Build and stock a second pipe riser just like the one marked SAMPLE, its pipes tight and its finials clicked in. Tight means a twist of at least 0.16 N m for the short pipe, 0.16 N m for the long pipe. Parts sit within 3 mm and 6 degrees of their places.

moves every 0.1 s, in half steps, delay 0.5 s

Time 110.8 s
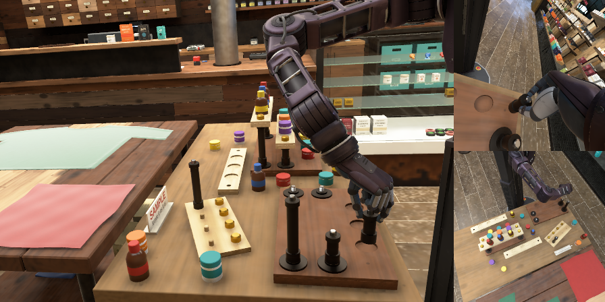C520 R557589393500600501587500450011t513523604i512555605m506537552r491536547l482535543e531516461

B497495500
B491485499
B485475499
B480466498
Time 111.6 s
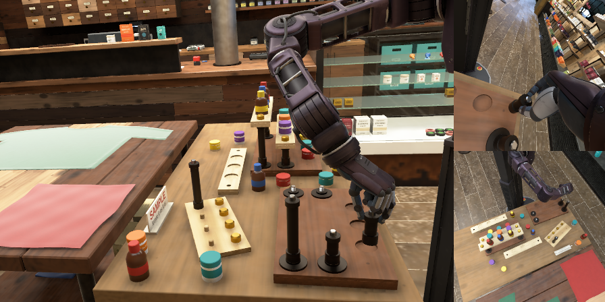C520 R557590393500600501588500452011t513523604i512555605m506537552r491536547l482535543e531517463

B467444497
B468446497
B470450498
B473455498
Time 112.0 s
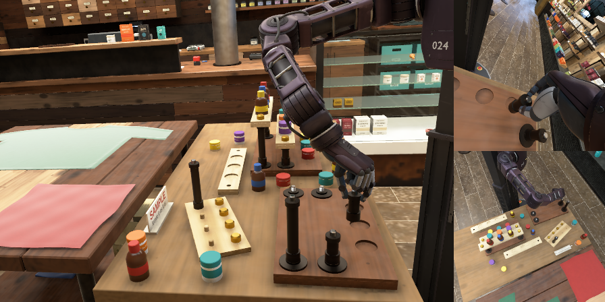C520 R555589416500600500587500452011t513523604i512555605m506537552r491536547l482535543e530517485

B477462498
B483471499
B488480499
B494491499
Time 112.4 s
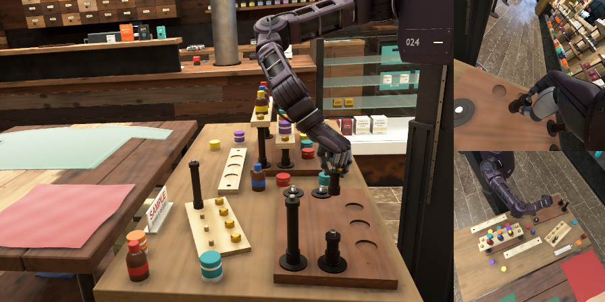C520 R553589445500600500587500451011t513523604i512555605m506537552r491536547l482535543e529517513

hold
hold
hold
hold
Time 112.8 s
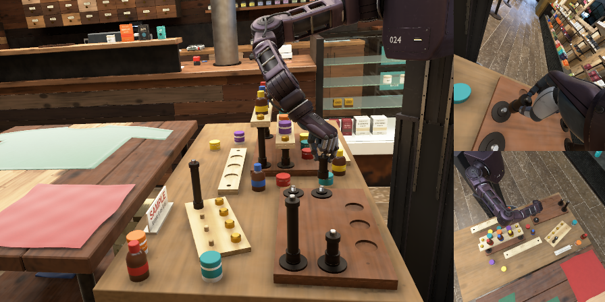C520 R553589466500600500587500450011t513523604i512555605m506537552r491536547l482535543e528517533

hold
hold
hold
hold
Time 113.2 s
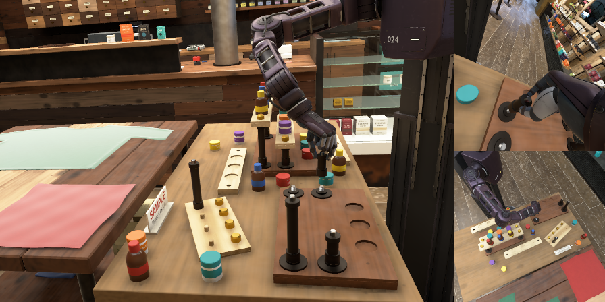C520 R553589467500600500587500450011t513523604i512555605m506537552r491536547l482535543e528517536

hold
hold
R503510493
R502522487503500501500
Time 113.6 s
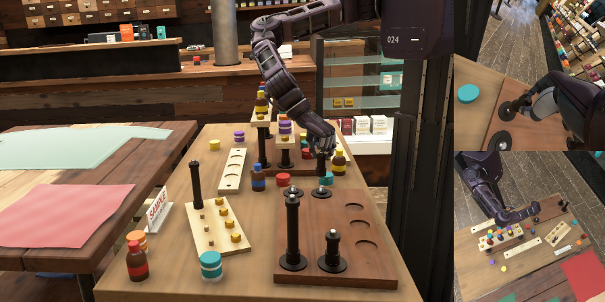C520 R553589468500600500587500450011t513523604i512555605m506537552r491536547l482535543e528517536

R503526489
R503522493
R503512498
hold
